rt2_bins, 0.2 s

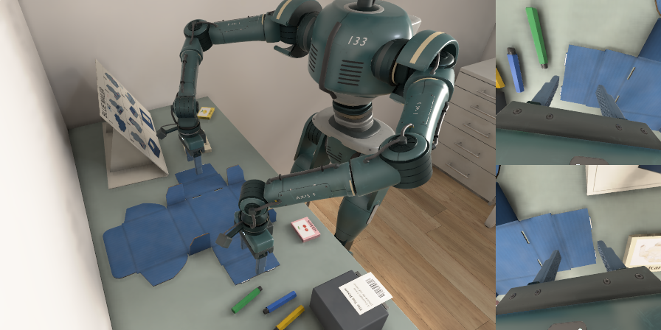R 447 -246 44, -1 3 -100, -21 -98 -3, 70. L 536 153 42, -1 -3 -100, -22 -97 3, 70. Base. Camera 886 565 770, -49 -60 -63, -77 64 0

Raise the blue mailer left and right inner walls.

0 128 128 117 131 128 128 93 127 129 117 126 129 128 92 128 128 128
